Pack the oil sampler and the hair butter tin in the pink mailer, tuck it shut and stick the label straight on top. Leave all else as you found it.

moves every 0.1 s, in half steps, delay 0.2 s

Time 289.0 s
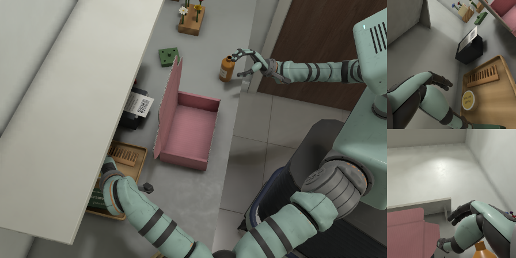C561 R547707424415517450462415537039t513513604i518565605m503566605e662734453 L443719338466594499532511406076t513505604i518416606m503416605e524693273

R519506510595500514500e502394580 L487550522481508511500
R515502507571500512500e501428549 L500534506
hold
R504496501507498502500
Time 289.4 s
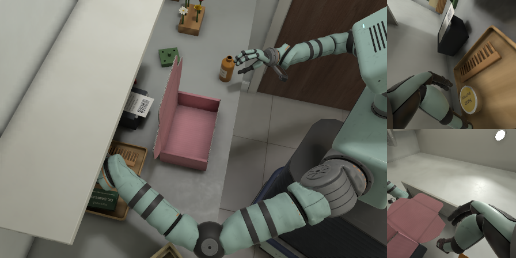C561 R550710427413535465469406485039t513513604i518565605m503566605e664715470 L438728342459591489526500403076t513505604i518416606m503416605e521697284

R502496499 L503498501
R502496499
hold
hold
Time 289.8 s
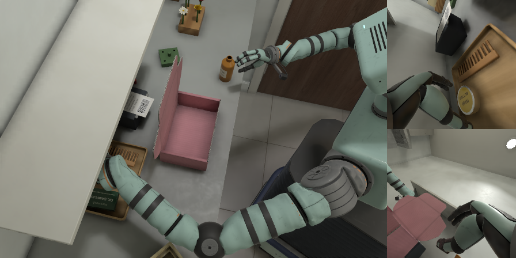C561 R550709427413535466470407481039t513513604i518565605m503566605e664713471 L438729342459591489526500403076t513505604i518416606m503416605e521698284

R506494498 L506492498
R506492498
L504494501
hold
hold
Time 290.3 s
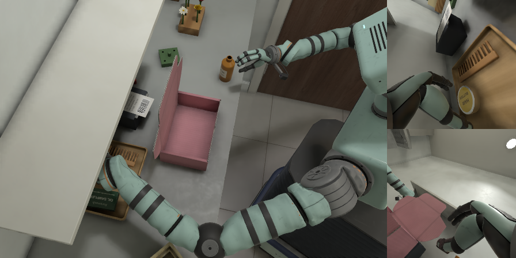C561 R550709427413535466469407482039t513513604i518565605m503566605e664713471 L439728342459591489526500403076t513505604i518416606m503416605e521697283

L497516503500508500500t500498500i500501500m500502500
L494534507500516500500t500492500i500506500m500507500
L498532505500512500500t500488500i500511500m500512500
L501520502t500489500i500510500m500512500
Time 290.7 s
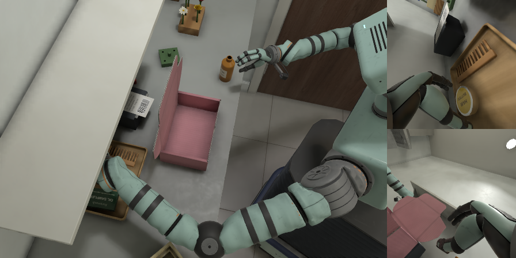C561 R550709427413535466469407482039t513513604i518565605m503566605e664713471 L438733343459591492519500402067t513500605i518421606m503421605e521699286

L502510499t500496500i500501500m500501500
L504504499t501481498i500510499m500506499
Lt502468494i499520498m500510498
Lt504459488i499528495m500515497
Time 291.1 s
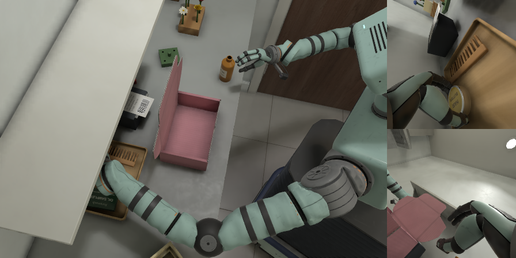C561 R550709427413535466470407482039t513513604i518565605m503566605e664713471 L438736343459591492518500402052t512492604i518427606m503428605e521701287

Lt503464491i499524497m500512498
Lt503468492i499522497m501512498
L502498499t502475495i500517498m501510499
L502494499t502482497i500513499m501507499
L502478499t501487499i500509500m500506500
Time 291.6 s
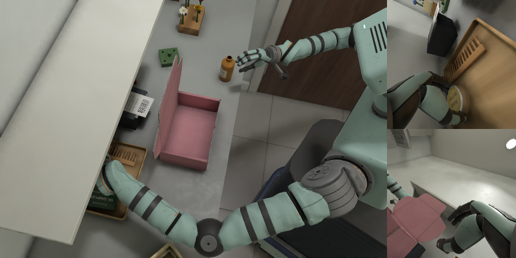C561 R550709427413535466470407482039t513513604i518565605m503566605e664713471 L438736343459591492518500402051t512491604i518428606m503428605e521701287

L502458499t501490500i499507500m500504500
L504450499t501492500i499505500m500503500
L504454499t501493500i499504500
L503472501t501488499i499507500m501504500
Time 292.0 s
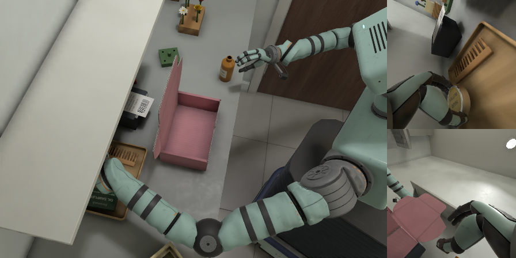C561 R550709427413535466470407482039t513513604i518565605m503566605e664713471 L438729343458591492518500402052t513493605i518428606m503429605e520698286

L503488501t501480497i499512499m501506499
Lt502470494i499518498m501510498
Li499519498
L506496498503500501500t501475495i500516498m500509498
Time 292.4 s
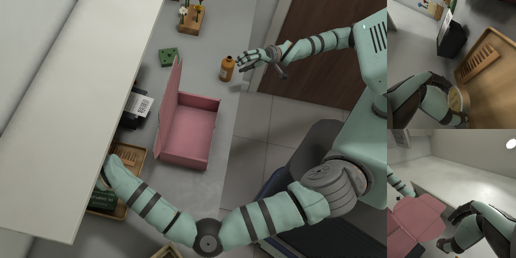C561 R550709427413535466470407482039t513513604i518565605m503566605e664713471 L438726343459591492518500402051t513491605i518428606m504429605e520697286

L522494490515500507500t500479497i500514499m500508499
L545492477530498517500t500483498i500511499m500506499
L568488452541494523500t500486499i499509500m500505500
L583482429544490527500t500489499i499507500m501504500e604548383
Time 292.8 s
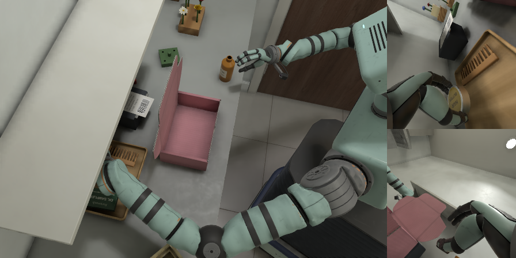C561 R550709427413535466470407482039t513513604i518565605m503566605e664713471 L442726341453588502519512403051t513492605i518428605m503429605e525700276

L590480420541488525500t500491500i499505500m501503500e618554399
L593480421534488524500t500489499i499507499m501504499e624556420
L597478433525486521500t501483498i499510499m500506499e624552442
L601474450518484515500t501476496i499514499m500508499e618548461
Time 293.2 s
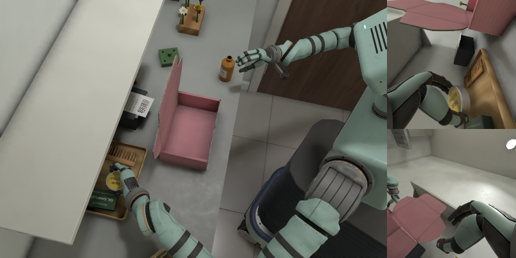C561 R550709426413535466470407481039t513513604i518565605m503566605e664713471 L461722325436574522521545413052t513493605i518428605m504429606e550710253

L607472484507486506500e594546485
L607472518495488498500t501479497i500513499e560542506
L593474555484490487500t501482498i500512500m500507499e501526521
L577478582478494480500t501484498i500510500m500506499e438500527
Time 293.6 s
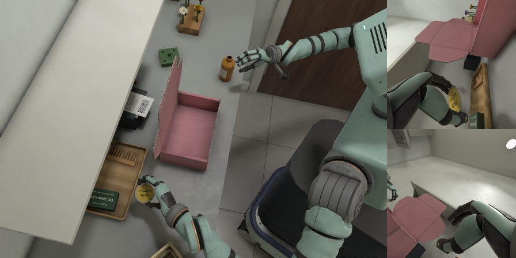C561 R550709427413535466470407482039t513513604i518565605m503566605e664713471 L483716321430569519527550418051t513491605i518428605m503429605e571720248

L562482599474498475500t500486499i499509500e385470534
L550484607473500472500t500487499i499508500m501505499e348438551
L543486612471502472500e338414574
L538490610471502472500t501482498i499511499m501506499e349412600
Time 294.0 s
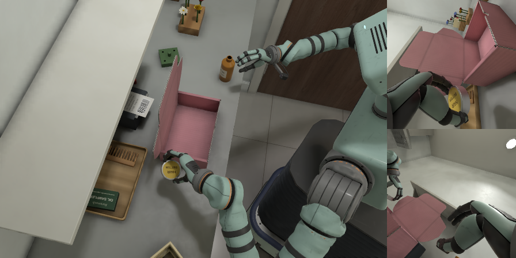C561 R550709427413535466469407482039t513513604i518565605m503566605e664713471 L499713345445584500537524411052t513492605i518428606m503429605e549715256

L530504600475502473500t501478497i499514499m500508499e386444614
L523526585479504478500t501477496
L515556552488504485500
L509578518t501479497i500513499
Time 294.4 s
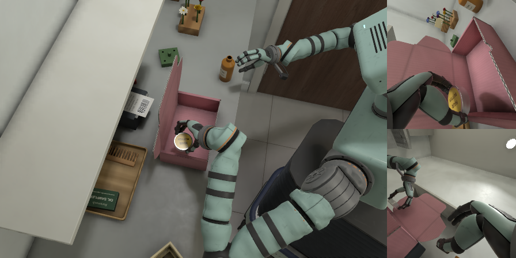C561 R550709427413535466469407482039t513513604i518565605m503566605e664713471 L505718364459590483539501408051t513492605i517428606m503429605e524702279

L506578500t501481498i500512499m501507499
L504564499t501484498i500510499m501506499
L503544501t501486498i499509499m500505499
L503528501t501487499i499508500
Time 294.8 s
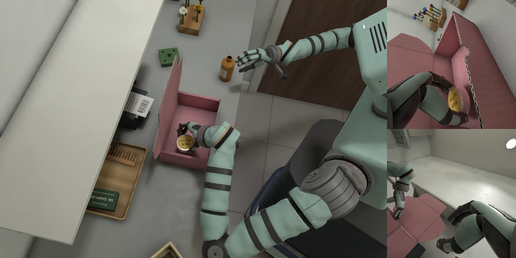C561 R550709427413535466470407481039t513513604i518565605m503566605e664713471 L505733365461591484539500408051t513492605i518428605m504429605e529712280

L502512499t501488499i499507500m500504499
hold
Lt501484499i500510500m501506500
Lt501482498i500511499m501507499
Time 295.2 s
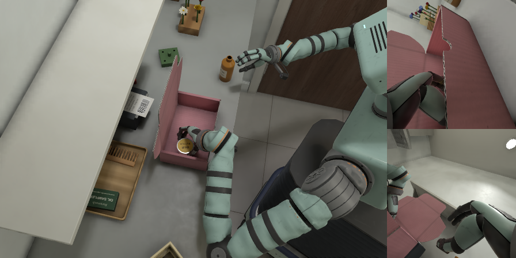C561 R551709427413535466470407482039t513513604i518565605m503566605e664713471 L506737365461590484538500408052t512492604i518428605m503428605e531714279

Lt501486499i500509500m500505500
L502496499t501496500i499503500m500502500
L502494499t500501500i499499500m500499500
Lt500501500i500498500m500499500
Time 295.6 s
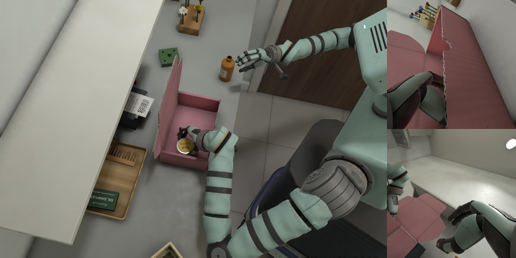C561 R550709427413535466470407482039t513513604i518565605m503566605e664713471 L506737365461590484538500408052t512492604i518427606m503428605e531714279

L501488497t500502500i500498500m500498500
L501466497t500502500i500497500m500497500
L501440497t501506500i500495500m500494500
L499416492502502499500t501510500i500491500m500491500
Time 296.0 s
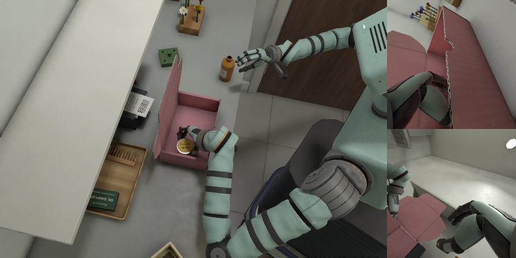C561 R550709427413535466470407482039t513513604i518565605m503566605e664713471 L506733365461591484538500408057t512495604i518425606m503426605e529713279

L492402479504506499500t501508500i500494500e480444486
L482414445509518495500e513456438
L471432410514530493500e553478400
L467442393516534496500e570502406
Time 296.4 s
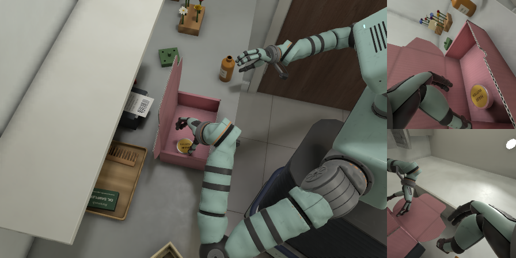C561 R550709427413535466470406482039t513513604i518565605m503566605e664713471 L503715359462592490532503405074t513504604i518417606m503418605e527702273

L468450388511532500500e568518430
L465466387504528505500e558526455
L458482392499524509500e545526473
L437508410494520513500e523524494
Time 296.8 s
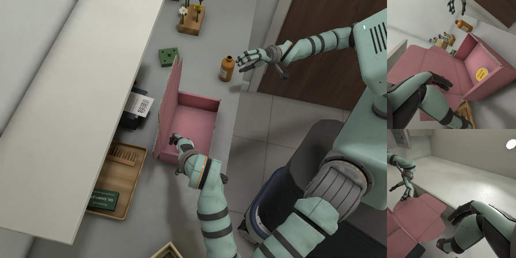C561 R550709427413535466470407481039t513513604i518565605m503566605e664713471 L495704333461592509505512401074t513504604i518417606m503417605e542705256

L417530430490514514500e498522513
L403542457489510510500e476516532
L394548477490510508500e458510547
L392546491491508505500e447502560
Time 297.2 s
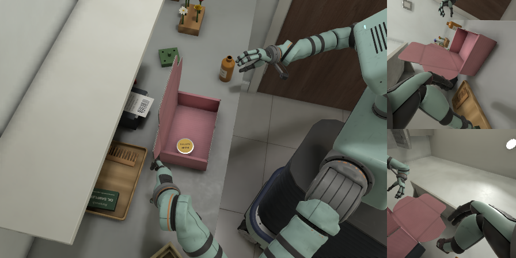C561 R550709427413535466469407482039t513513604i518565605m503566605e664713471 L475711321455589509492506401074t513504604i518417606m503417605e543710258

L393546499492508503500e440496569
L393542503492508501500e433486580
L400542507494506500500e435478585
L434542507496504501500
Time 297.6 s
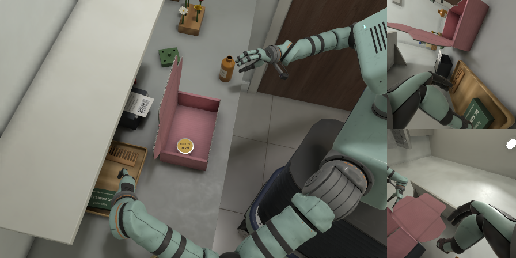C561 R550709427413535466469407482039t513513604i518565605m503566605e664713471 L453720320455589509485502401074t513504604i518417606m503417605e530708273

L475542503
L496526499
hold
hold
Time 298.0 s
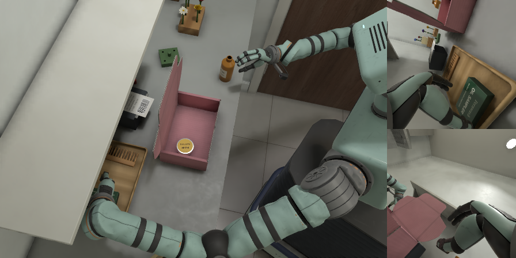C561 R550709427413535466470407482039t513513604i518565605m503566605e664713471 L444729321456589509483501401074t513504604i518417606m503417605e526707281

L503498501498500501500
L503502501t500497500i500502500m500503500
L502516499t500491500i500507500m500508500
L503530501t500488500i500511500m500512500
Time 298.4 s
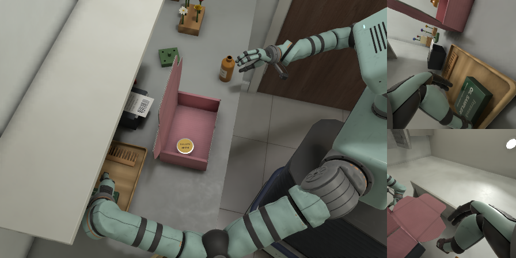C561 R550709427413535466470407482039t513513604i518565605m503566605e664713471 L444730321455589508483500401071t513502605i518419606m503419605e526708281

L503530501i500510500m500510500
L503520501t500490500i500505500m500503500
L504510501t500491500i500504500m500502500
L504506499t501489500i500505500m500504500
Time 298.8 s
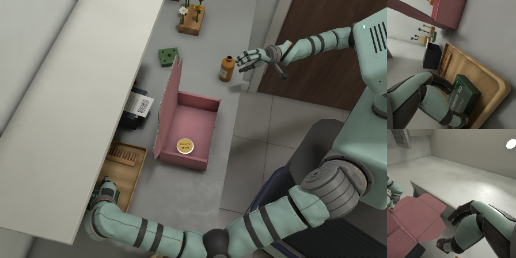C561 R550709427413535466470407482039t513513604i518565605m503566605e664713471 L444736321455589508484500401053t512493604i518428606m503428605e527710282

L502504499t502489499m500505499
Lt503488499i500507499
Lt503487499i500508499m500506499
Lt503486499i500508500
Lt503484499i500509500
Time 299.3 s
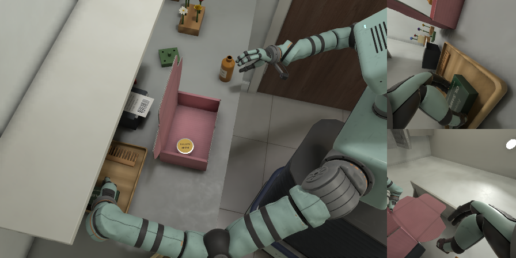C561 R550709427413535466470407482039t513513604i518565605m503566605e664713471 L444736321455589508484500401051t512492604i517429605m503428605e527711282

L502498499t503483499m501506500
L502480499t503482498i500510499m501507499
L503462501t503481498i500511499
L503450501
L504452499t501482498
L504470499t500484498i499510499m500506499
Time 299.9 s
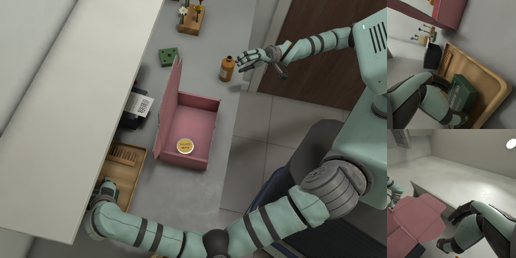C561 R550709427413535466469407482039t513513604i518565605m503566605e664713471 L444732321455589507484500401051t514492605i518429605m504429605e526708281

Li500509499
Lt500485499i500508500
L503496501
Lt500486499m500505500
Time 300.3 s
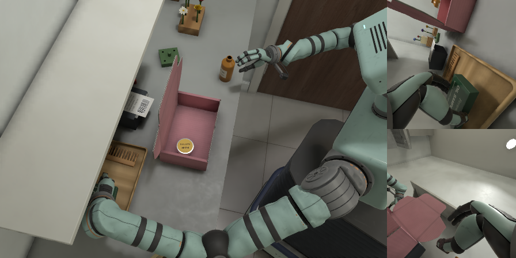C561 R550709427413535466470407482039t513513604i518565605m503566605e664713471 L444727321455589508484500401051t513492605i518429605m504429605e525706281

Lt500485498
L518494502t500483498i499510499m500507499
L540490505t500482498i499511500
L566484506t500483498
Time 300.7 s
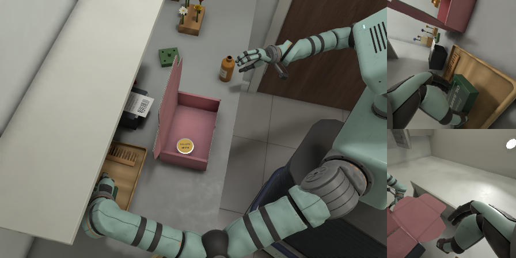C561 R550709427413535466470407482039t513513604i518565605m503566605e664713471 L444727321455589508484500401051t513492605i518428605m503428606e526707280

L594480506t500484498i500510499
L610474504499500498500e555522440
L613470501t501481497i500512499e554514444
L614468503501502496500t501482498i500511500
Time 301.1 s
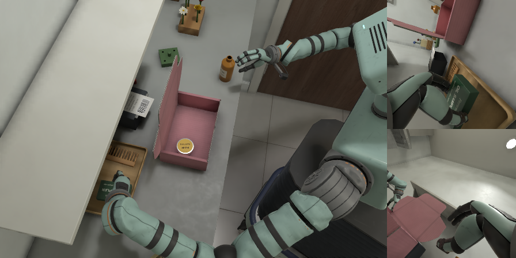C561 R550709427413535466470407481039t513513604i518565605m503566605e664713471 L461724322454589507484499401051t513492605i517429605m503428605e537712267

L612464508501504496500t501483498i500510500
L608464520501506496500t500485498i500509499m500506499
L602464539i500509499e515484477
L590468561501504496500e492482495
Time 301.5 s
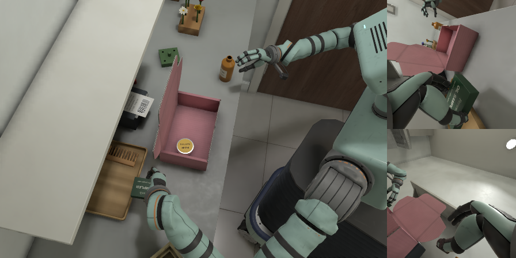C561 R550709427413535466470407481039t513513604i518565605m503566605e664713471 L485717324455589507483499401051t513492605i518428606m503428605e547711256

L575476581t500486499i500508500e466476512
L557482598m500505499e446474533
L544486608t500487499i499507500e435472549
L534492611e430478566
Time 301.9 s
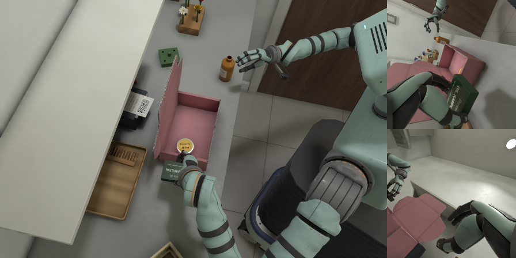C561 R550709427413535466469407482039t513513604i518565605m503566605e664713471 L503712339457590507481499402051t513492604i518429605m503429605e541706258

L529496613504500501500t501485499i500509500e431490585
R502498499 L520498614504498501500t501484498m500506499e435504601
L517500615503498501500i500510499e444514614
L514512608501500504500t501483498m500507499e464526611
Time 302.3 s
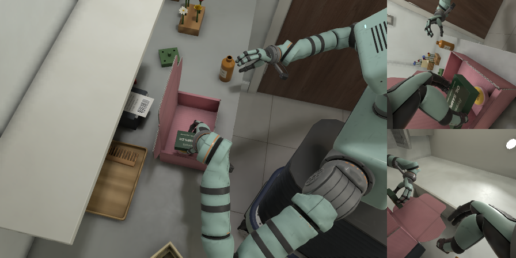C561 R550709427413535466470407482039t513513604i518565605m503566605e664713471 L510711363457590507482499402051t513492605i518428606m503428605e526702276

L513530593503500503500e486540597
L511552564t501484498m500506499e508554563
L505574530503500501500t500485499i500509500e527562522
L502580506t500486499i500508500
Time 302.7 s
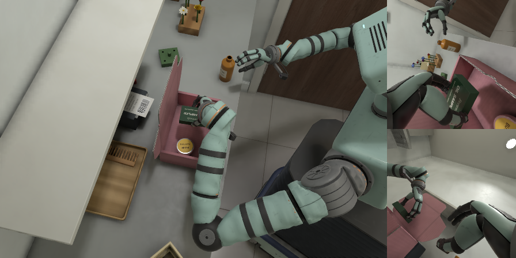C561 R550709427413535466470407482039t513513604i518565605m503566605e664713471 L513717385456589507483499401051t513492604i518429605m503428605e522710295

L501570497t500487499m500505500
L501552497t500486499
L502534499t500484498i500509499m500506499
L502518499
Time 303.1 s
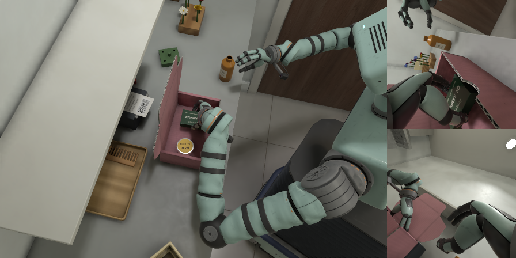C561 R550709427413535466470407482039t513513604i518565605m503566605e664713471 L513735387456589508483500401051t513492605i518428605m503428605e529719293

Lt501484498
Lt502485499
hold
Lt502487499i500507500m501505500
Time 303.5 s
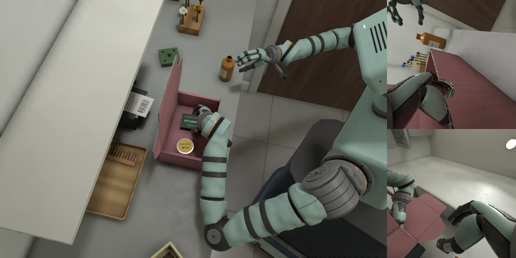C561 R550709427413535466470407482039t513513604i518565605m503566605e664713471 L513737387455589508483500401051t512492604i518428605m503428605e530721293

Lt501493500i500504500m500503500
L502498499t500499500i500499500m499500500
L502496499t500501500m500499500
L500494500t500501500i500498500m500498500
L499480498t500502500i500498500m500498500
L501460497t500502500i500497500m500497500
L504434499t500506500i500495500m500495500
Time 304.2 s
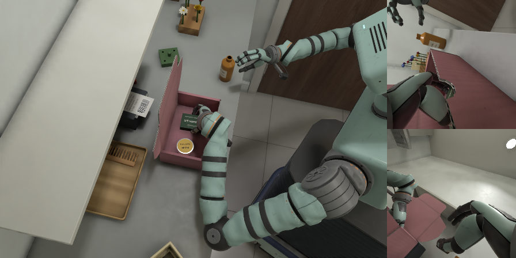C561 R550709427413535466470407482039t513513604i518565605m503566605e664713471 L513735387455589508483500401056t512494604i518426605m503426605e529720293

L504412499500498500500t501505500i500497500m501497500e467454521
L520414497500486500500i500498500
L550434492500468500500
L564456487498460501500
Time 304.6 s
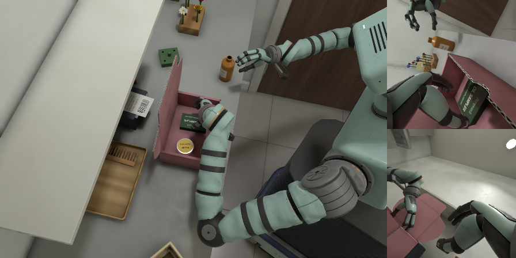C561 R550709427413535466470407482039t513513604i518565605m503566605e664713471 L515719387455589506488500401065t512499604i518422605m503422605e522710296

L556474490500464500500
L538486494500474500500
hold
L504496499499498498500
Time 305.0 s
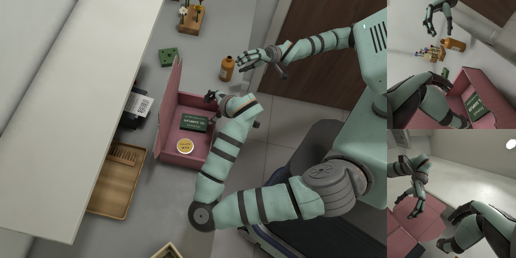C561 R550709427413535466470407482039t513513604i518565605m503566605e664713471 L525713385454589495512500401065t512500604i518422605m504422605e517702304

hold
hold
hold
hold
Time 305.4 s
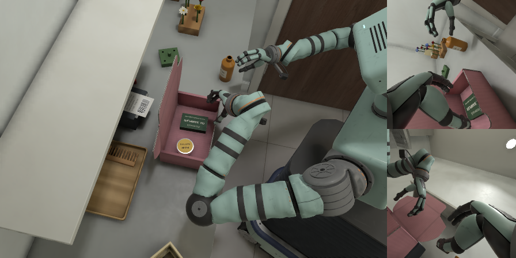C561 R550709427413535466470407482039t513513604i518565605m503566605e664713471 L526713385455589493515500401065t512500604i518422605m504422605e517701305

L501498497
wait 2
L502498499
hold
L502496499
R503486497e499494496 L503486497e500480494
R503468497501500502500e501480491 L503470497501500502500e501448485
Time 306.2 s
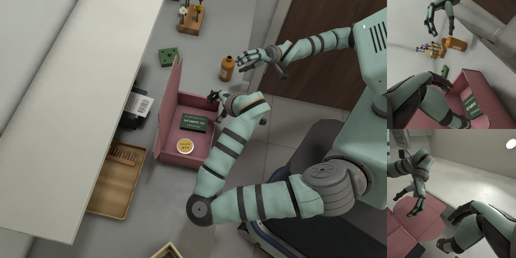C561 R550709427413535466470407482039t513513604i518565605m503566605e664713471 L526713385455589493515500401065t512500604i518422605m504422605e517701305

R503454497e502460489 L505456496e506426481
R505448496e500448489 L506446498e508420482
R503442497e500446489 L504440499502500499500e510420486
R500450500e498448490 L500450500e512436487
